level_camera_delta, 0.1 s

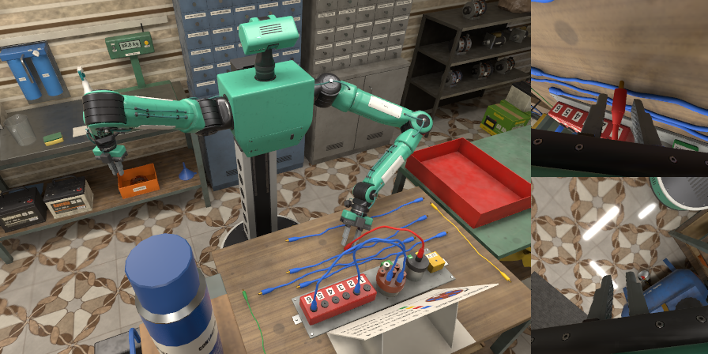R -628 888 1093, 0 100 0, 99 0 -15, 17. L 286 1088 862, -31 75 -58, 94 34 -7, 32. Base. Camera 1128, -2 65 76, 100 3 0

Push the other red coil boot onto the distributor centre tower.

R500500500 L498504497 B500500500
